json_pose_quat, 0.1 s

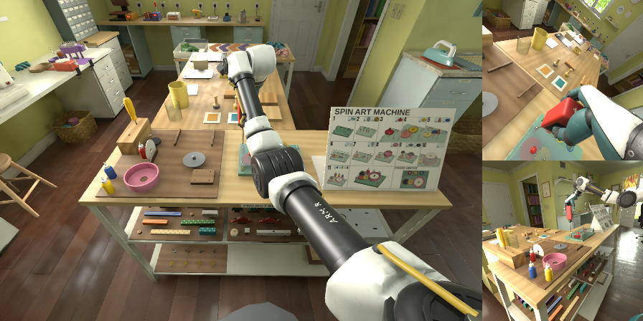R 701 -311 236, 1 6 -100, 97 -24 0, 36, tips 14 21 124, 23 71 125, 6 72 125, -11 43 56, -22 42 51. Base. Head -23 42. Camera 74 -35 617, 67 -29 -68, -39 -92 0
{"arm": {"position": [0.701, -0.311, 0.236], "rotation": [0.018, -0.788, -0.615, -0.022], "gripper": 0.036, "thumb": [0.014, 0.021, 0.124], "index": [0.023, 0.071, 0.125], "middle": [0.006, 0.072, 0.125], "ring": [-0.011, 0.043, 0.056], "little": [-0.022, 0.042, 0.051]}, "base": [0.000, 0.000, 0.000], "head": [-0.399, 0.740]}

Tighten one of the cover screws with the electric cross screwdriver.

{"arm": {"position": [0.701, -0.311, 0.227], "rotation": [0.021, -0.788, -0.615, -0.019], "gripper": 0.021, "thumb": [0.017, 0.055, 0.113], "index": [0.022, 0.053, 0.120], "middle": [0.005, 0.056, 0.120]}}
